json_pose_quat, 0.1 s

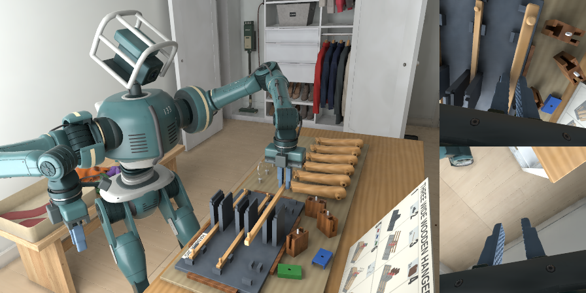R 384 -356 170, 1 -1 -100, 100 0 1, 26. L 514 216 152, 0 0 -100, 92 40 0, 11. Base. Camera 1117 -481 678, -73 56 -40, 62 78 -6
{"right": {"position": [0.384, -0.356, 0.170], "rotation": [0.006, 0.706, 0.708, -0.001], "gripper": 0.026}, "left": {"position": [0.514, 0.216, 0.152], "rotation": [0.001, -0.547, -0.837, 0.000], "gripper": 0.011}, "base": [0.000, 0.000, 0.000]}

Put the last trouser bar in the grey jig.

{"right": {"position": [0.384, -0.357, 0.169]}, "left": {"position": [0.515, 0.216, 0.149], "rotation": [0.000, -0.547, -0.837, 0.000], "gripper": 0.000}}
